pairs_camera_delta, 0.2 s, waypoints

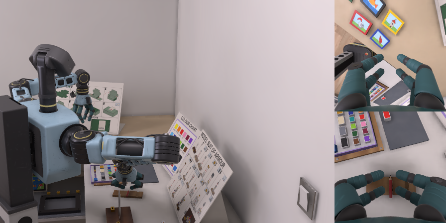R -163 313 1929, 2 62 78, 100 5 -7, 19, tips 19 -18 109, 19 17 109, -19 18 109, -19 -18 109. L -426 37 2333, -2 95 31, 63 -23 75, 27, tips 19 22 131, 19 -22 131, -19 -21 131, -19 21 131. Base. Camera 931, 2 -95 -31

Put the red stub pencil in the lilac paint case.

R: position x=+1 y=+11 z=+5 grip=-1 thumb thumb_x=+0 thumb_y=+0 thumb_z=+0 index index_x=+0 index_y=+0 index_z=+0 middle middle_x=+0 middle_y=+0 middle_z=+0 ring ring_x=+0 ring_y=+0 ring_z=+0 | L: position x=+0 y=+0 z=+0 grip=+1 thumb thumb_x=+0 thumb_y=+0 thumb_z=+0 index index_x=+0 index_y=+1 index_z=+0 middle middle_x=+0 middle_y=+0 middle_z=-1 ring ring_x=+0 ring_y=+0 ring_z=+0 | base forward=+0 left=+0 turn_left=+0.0
